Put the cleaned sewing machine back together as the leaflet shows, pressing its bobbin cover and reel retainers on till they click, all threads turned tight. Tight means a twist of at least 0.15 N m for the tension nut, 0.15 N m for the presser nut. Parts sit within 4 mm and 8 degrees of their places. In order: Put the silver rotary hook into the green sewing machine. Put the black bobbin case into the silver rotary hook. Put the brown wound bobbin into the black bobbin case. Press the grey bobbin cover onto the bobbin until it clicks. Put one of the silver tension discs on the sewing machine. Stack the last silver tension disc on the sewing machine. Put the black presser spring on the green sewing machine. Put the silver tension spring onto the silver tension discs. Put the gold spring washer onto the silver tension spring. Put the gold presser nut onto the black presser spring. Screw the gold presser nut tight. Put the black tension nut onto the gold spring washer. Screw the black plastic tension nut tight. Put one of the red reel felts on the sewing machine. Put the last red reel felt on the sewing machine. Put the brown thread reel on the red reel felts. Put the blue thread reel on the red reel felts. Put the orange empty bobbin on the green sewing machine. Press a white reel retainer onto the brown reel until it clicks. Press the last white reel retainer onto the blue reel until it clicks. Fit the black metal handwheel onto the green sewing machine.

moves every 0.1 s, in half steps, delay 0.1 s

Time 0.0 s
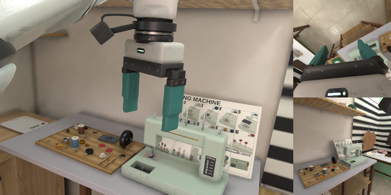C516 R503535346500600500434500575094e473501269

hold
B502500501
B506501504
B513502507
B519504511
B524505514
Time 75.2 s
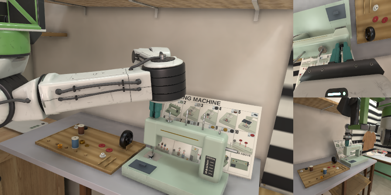C516 R513579469500600500413500550012e512524383

hold
hold
hold
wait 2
R500466500
R498434504
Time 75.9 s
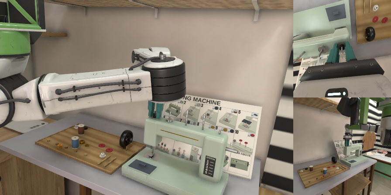C516 R513579469500600500413500550023e512524383

R483420516500508500500
R466428529499518502500e485450533
R454458539500528500500
R453494541500534500500
R455522537500538500500
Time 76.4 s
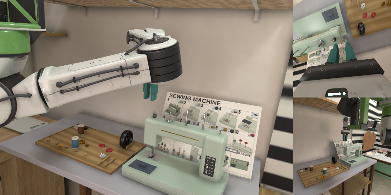C516 R506564475500600500422500562023e509514389

R459532535500540500500
R461538534500540500500
R464542533500540500500e493508535
R465544531500538500500e493510535
R467544528500538500500e494512533
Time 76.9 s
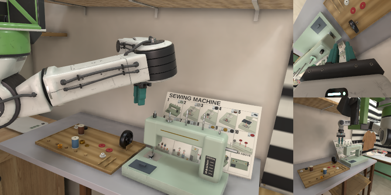C516 R495573484500600499449501586023e507516399

R468546526502540501500e496516529
R467546528502540501500e494516528
R467548528500540500500
R467548528500538500500
R471548525500538500500
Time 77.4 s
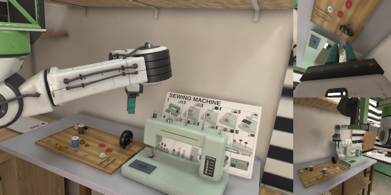C516 R487586492500600499483501599023e505520408

R472548523500540500500
R472552523501540498500
R475554521503540499500e491520525
R479556518502540501500
R482558517500538500500
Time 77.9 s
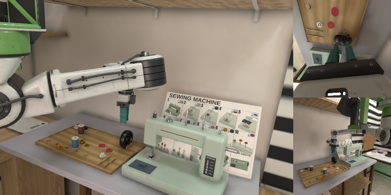C516 R480600498500600500519500598023e503526416

R483566516500538500500
R484572512500534500500
R488570509500522500500e492542519
R490560506501510498500e494534515
R496536503e497516505
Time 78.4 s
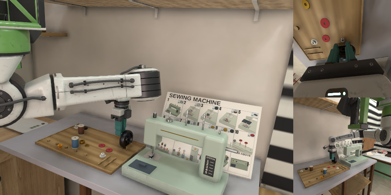C516 R476617502500600499545501589023e501537422

R498514499
hold
hold
hold
R499520502
R499538502
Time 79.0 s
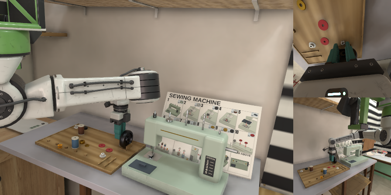C516 R475620502500600500546500589023e500539423

R499542502
R500530500502500501500
R500516500
hold
R500500500
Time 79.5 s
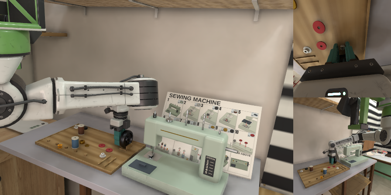C516 R475629502500600500546500589023e500544423

R498500499500500500483
hold
hold
hold
hold
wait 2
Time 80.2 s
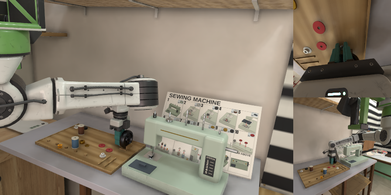C516 R475629502500600500546500589013e500545423

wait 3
R500468500e502478501
R503434499500498500500e506454494
R506408497500488500500e507442488
R509402491500478500500e508444486
R515414485498470499500e509452480
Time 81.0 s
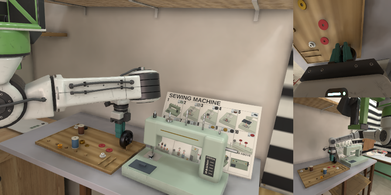C516 R476617502500600501543500590013e501537422

R522426480500464500500e511454472
R529438475499460502500e514466466
R533442472499460502500e514472466
R537444470498462499500
R539448469500462500500
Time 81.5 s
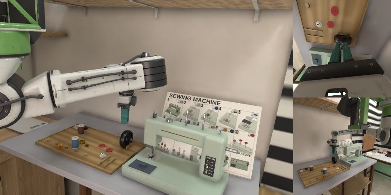C516 R482598496499600500512500599013e504526414

R539450469500460500500
R540450467500460500500
R539450466498462499500
R540450467498462499500e506474463
R540450467500460500500e506474464
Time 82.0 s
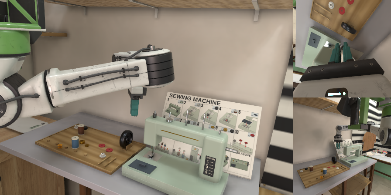C516 R492584488500600500476500597013e507521403

R540448467500460500500
R540450467500462500500
R540450467500462500500
R540452464500460500500
R541454465498460499500
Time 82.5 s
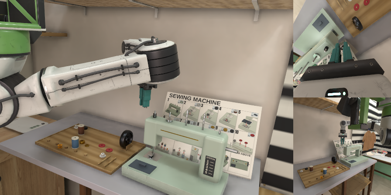C516 R503571479500600501443499582013e509515393

R548466462498462499500e502490467
R553478456500462500500e505496462
R560484448500462500500e507506454
R565488446500466500500e507508454
R561496449498480499500
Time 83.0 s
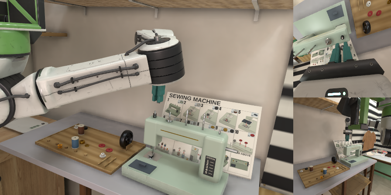C516 R516563468500600500418500557013e510514383

R550500459500492500500
R528502477
R509500491
R500498500498500499500
hold
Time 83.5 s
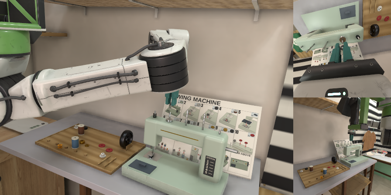C516 R527563460500600500413499549013e511516376

hold
R497500501
hold
hold
hold
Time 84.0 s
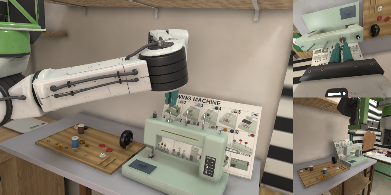C516 R526563460500600500413500549013e511516376

R498516499
R496534498
R496538498
R498532499
R498528499e502510496
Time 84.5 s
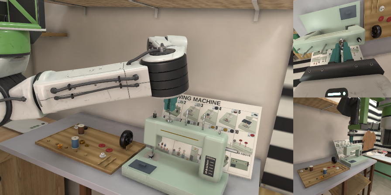C516 R526569460500600500413500549013e511519376

R498528499e502510496
R500526500e502512496
R500524500
R500514500
hold
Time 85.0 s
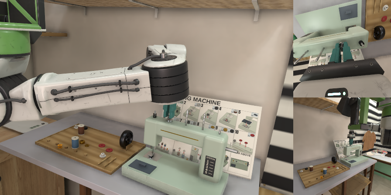C516 R526576460500600500413500549013e512523375

hold
R500500500500500500510
hold
hold
hold
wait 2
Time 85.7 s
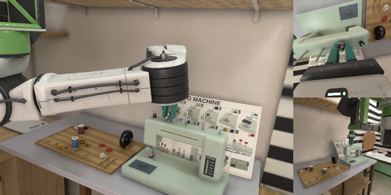C516 R526576460500600500413500549023e512523375

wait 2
R498468499500500500508
R492440502
R459444517500494500500e492464514
R422474531500488500500e494476524
R401500540500480500500e496492532
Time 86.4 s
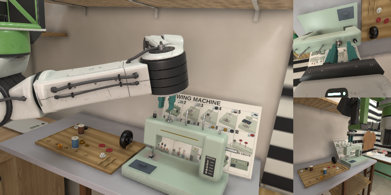C516 R520567462500600500412500547030e511518376

R399522541500474500500e500510538
R403538541500470500500e501518541
R407550538500470500500e500524546
R410558536500470500500e499530547
R413562535502468501500e498534551
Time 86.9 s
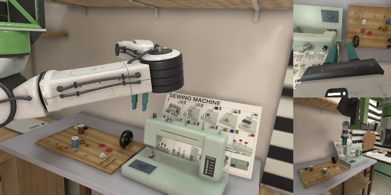C516 R495575472501600500403501524031e511520387

R416566534502468501500e495540556
R418568533500468500500e491538559
R418570533500470500500e487540561
R417570532500470500500e484542564
R417568532502468501500e479540564
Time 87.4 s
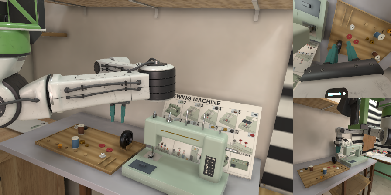C516 R473594482501600500400501495031e509530402

R418568535502468501500
R418568533500470500500
R418568533500470500500
R418570533500474500500
R421566533502480501500e457542563
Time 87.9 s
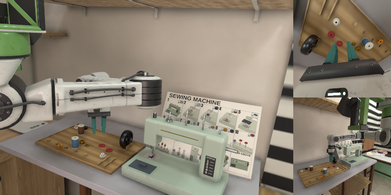C516 R451612491500600500405500467031e502542420

R434554526502488501500e461532552
R452538517e473524533
R475522509e486514517
Re494506506
hold
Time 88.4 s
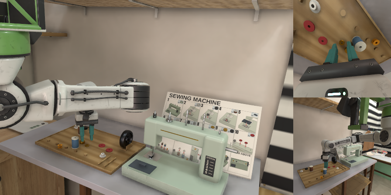C516 R438623496500600500408500460031e493549432

R500498500
hold
hold
hold
R502518501
R502538501
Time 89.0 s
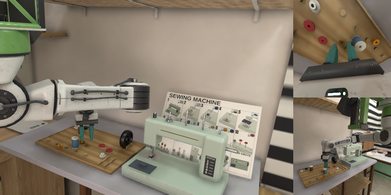C516 R438623496500600500408500461031e493550431

R500540500
R500528500
R500516500
hold
hold
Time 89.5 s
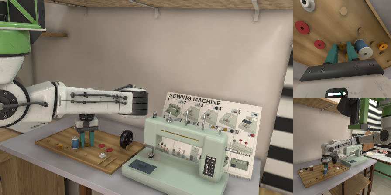C516 R438631496500600500408500461031e492555431

R498498499500498500479
hold
R500498500500500500500
hold
hold
hold
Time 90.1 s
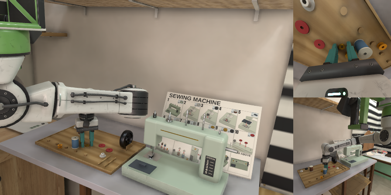C516 R438631496500600500408500460025e492555431

hold
hold
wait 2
R501470498e504476502
R506438497
R529418488500506500500
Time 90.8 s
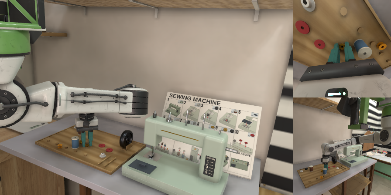C516 R438629496500600500408500460019e493553431

R555416477498512499500
R574422472500520500500e542450443
R581428468499526502500e542450439
R584432466499530502500
R585434464498532499500
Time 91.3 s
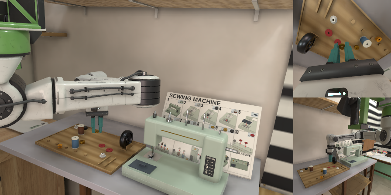C516 R453608490500600501404500473019e502540420

R587436465498532499500
R586436467498530499500e522460437
R586434467500530500500e519456435
R586434467500532500500e514458440
R587436465500532500500e512464440
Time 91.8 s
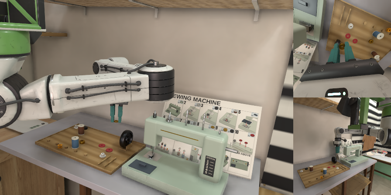C516 R475591481500600500400500501019e509530402

R586436467500530500500e507462445
R587438465498530499500
R589438466498532499500
R592444463500532500500
R595450463500530500500
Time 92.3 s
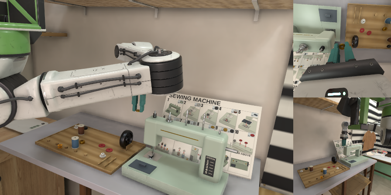C516 R498574472500600500405500530019e511521387

R596458461500526500500e498478461
R593464462498520499500e497480471
R579474467499512497500e498488478
R560482478e499494488
R532490488
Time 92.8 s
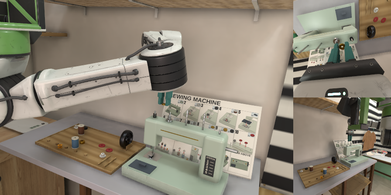C516 R522564463500600500413500549019e511516378

R512496495500500500500
R500500500
hold
hold
hold
hold
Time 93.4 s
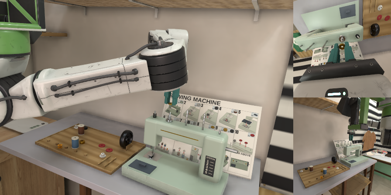C516 R527563461500600500413500549019e511516377

hold
R500520500
R501540498
R501546498
R500536500
R499530502
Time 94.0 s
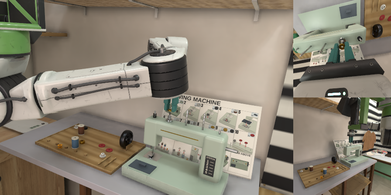C516 R527570461500600500413500549019e512520377

R500526500
R498516499
hold
hold
hold
R500500500500500500510
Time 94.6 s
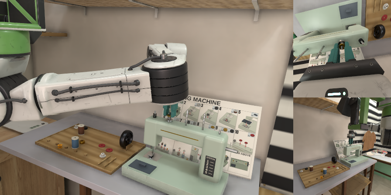C516 R527575461500600500413500549019e512523376

hold
hold
hold
R500498500
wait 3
R497472501500500500506e496478500
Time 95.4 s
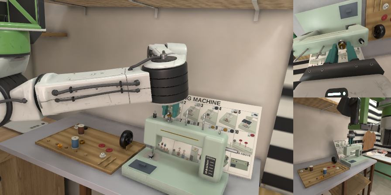C516 R527575461500600500413500549029e512523376

R488446505e493464505
R457452518e492468514
R424480532e495484522
R408504541e496492532
R405520542e497500539
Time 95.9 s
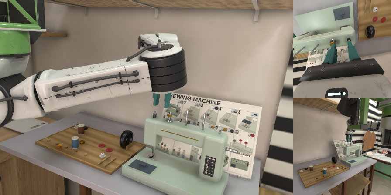C516 R516567466500600500413500549035e511517379

R406536540e497508544
R407542538e497514544
R412548537e497520548
R415552536e496522550
R417556537e493526555
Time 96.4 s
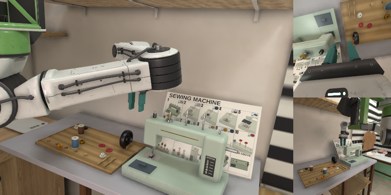C516 R492577476500600499413501549035e510520391

R418558535e490528556
R418560535e489528555
R418558535
R418558535502502501500
R416558534
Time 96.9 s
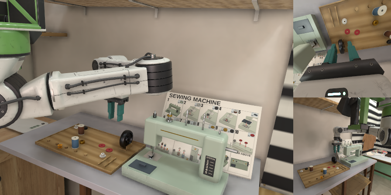C516 R470593486500600499413501549035e507527407

R416558534
R418558535e465530570
R420558534
R418558535
R418558535
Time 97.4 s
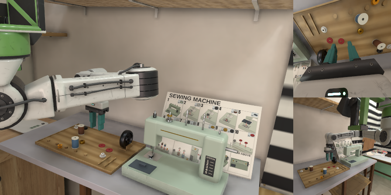C516 R448609495500600500413500550035e499536424

R421556533
R436546527e459528546
R453532520
R476518510
R492506502
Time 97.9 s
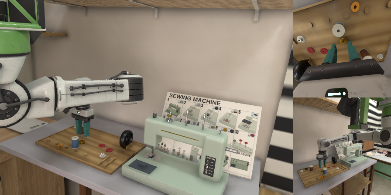C516 R431621502500600500413500550035e488545439

hold
hold
hold
R500524500
R500546500
R498548499
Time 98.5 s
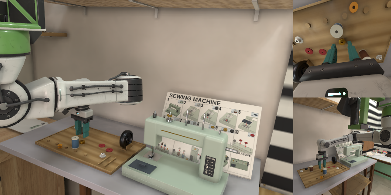C516 R431622502500600500413500550035e487547439

R500534500
R500520500
Re499496502
hold
R500498500500500500479
